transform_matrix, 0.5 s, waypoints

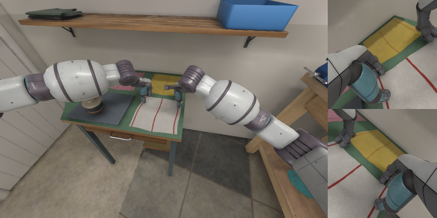R 783 -64 761, -1 0 -100, 100 6 -1, 44, tips 22 26 153, 30 90 155, 6 90 154. L 817 132 761, 0 1 -100, -97 26 0, 43, tips 21 -26 153, 30 -90 155, 6 -90 154. Base. Head 2 46. Camera 256 3 1239, 70 2 -72, 3 -100 0
right matrix: -0.056 0.998 -0.006 0.783 0.998 0.056 0.002 -0.064 0.002 -0.006 -1.000 0.761; gripper: 0.044; thumb: 0.022 0.026 0.153; index: 0.030 0.090 0.155; middle: 0.006 0.090 0.154
left matrix: -0.256 -0.967 0.004 0.817 -0.967 0.256 0.007 0.132 -0.008 -0.002 -1.000 0.761; gripper: 0.043; thumb: 0.021 -0.026 0.153; index: 0.030 -0.090 0.155; middle: 0.006 -0.090 0.154
base: 0.000 0.000 0.000
head: 0.035 0.802

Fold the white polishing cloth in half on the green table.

right matrix: -0.056 0.998 -0.006 0.779 0.998 0.056 0.002 -0.064 0.002 -0.006 -1.000 0.760; gripper: 0.000; thumb: 0.024 0.058 0.145; index: 0.030 0.069 0.150; middle: 0.006 0.079 0.152
left matrix: -0.256 -0.967 0.003 0.814 -0.967 0.256 0.007 0.133 -0.008 -0.001 -1.000 0.760; gripper: 0.000; thumb: 0.024 -0.058 0.145; index: 0.030 -0.069 0.149; middle: 0.006 -0.078 0.151
